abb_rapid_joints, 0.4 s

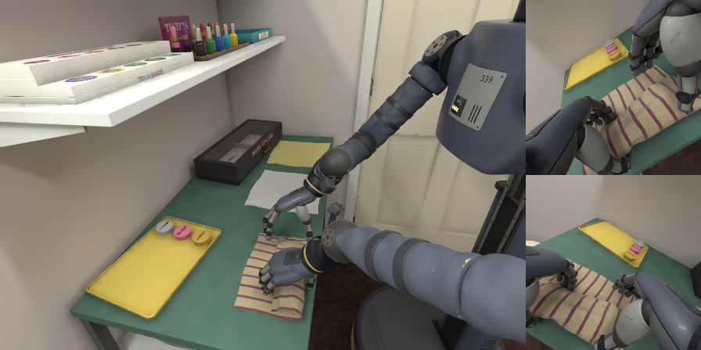R joints 35 6 -60 96 3 -84 75, 516 79 522, 4 25 -97, 99 -14 0, 88, tips 15 -5 125, 21 98 125, 4 99 125, -13 99 122, -28 98 106. L joints 67 55 -101 106 35 -38 68, 517 188 483, -4 -15 -99, -97 23 0, 70, tips 15 -4 124, 21 -89 125, 4 -89 125, -13 -90 122, -28 -92 108. Torso joints 729. Base. Camera 524 623 1021, 8 -86 -50, -100 -6 -6
T_ROB_R: MoveAbsJ [35.4,5.5,-59.9,96.3,2.9,-83.6,75.2], vmax, fine, tool0;
T_ROB_R: g_MoveTo 88.2;
T_ROB_R: Set_thumb [14.9,-5.0,124.5];
T_ROB_R: Set_index [20.8,97.8,125.3];
T_ROB_R: Set_middle [3.6,98.5,124.9];
T_ROB_R: Set_ring [-12.8,98.5,121.9];
T_ROB_R: Set_little [-27.7,98.3,105.5];
T_ROB_L: MoveAbsJ [67.0,54.5,-100.6,106.1,34.6,-38.0,68.4], vmax, fine, tool0;
T_ROB_L: g_MoveTo 69.9;
T_ROB_L: Set_thumb [15.0,-4.3,124.2];
T_ROB_L: Set_index [20.7,-89.2,125.2];
T_ROB_L: Set_middle [3.9,-89.4,124.9];
T_ROB_L: Set_ring [-12.7,-90.1,121.6];
T_ROB_L: Set_little [-27.5,-91.9,108.2];
Set_torso [728.8];
Set_base [0.0,0.0,0.0];

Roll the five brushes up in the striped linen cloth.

T_ROB_R: MoveAbsJ [34.0,5.1,-60.8,94.5,1.7,-81.0,75.8], vmax, fine, tool0;
T_ROB_R: g_MoveTo 88.0;
T_ROB_R: Set_thumb [14.9,-4.6,124.5];
T_ROB_R: Set_index [20.7,97.6,125.5];
T_ROB_R: Set_middle [3.7,98.8,124.9];
T_ROB_R: Set_ring [-12.7,98.0,121.8];
T_ROB_R: Set_little [-27.6,98.8,105.6];
T_ROB_L: MoveAbsJ [67.6,56.7,-101.7,103.7,40.6,-31.0,64.3], vmax, fine, tool0;
T_ROB_L: g_MoveTo 70.0;
T_ROB_L: Set_thumb [14.8,-4.4,124.1];
T_ROB_L: Set_index [21.0,-88.4,125.9];
T_ROB_L: Set_middle [3.7,-90.1,124.5];
T_ROB_L: Set_ring [-12.7,-89.4,121.8];
T_ROB_L: Set_little [-27.5,-91.1,108.5];
